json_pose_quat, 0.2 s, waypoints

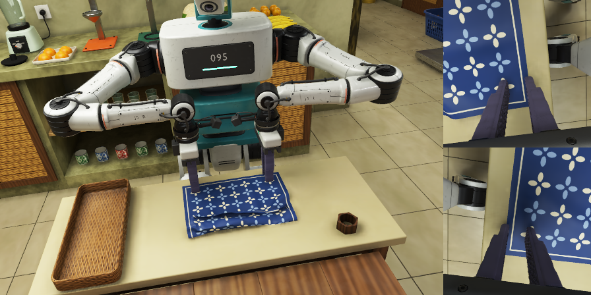R 305 -110 13, 1 0 -100, 100 6 1, 25. L 291 113 13, 0 0 -100, -100 -6 0, 25. Base. Camera 1141 -35 694, -83 2 -55, 7 99 -8
{"right": {"position": [0.305, -0.110, 0.013], "rotation": [0.002, 0.685, 0.729, 0.002], "gripper": 0.025}, "left": {"position": [0.291, 0.113, 0.013], "rotation": [0.002, -0.729, 0.684, 0.000], "gripper": 0.025}, "base": [0.000, 0.000, 0.000]}

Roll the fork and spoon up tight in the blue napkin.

{"right": {"position": [0.305, -0.110, 0.010], "rotation": [0.001, 0.685, 0.728, 0.001], "gripper": 0.017}, "left": {"position": [0.291, 0.112, 0.011], "rotation": [0.002, -0.730, 0.684, 0.001], "gripper": 0.017}}
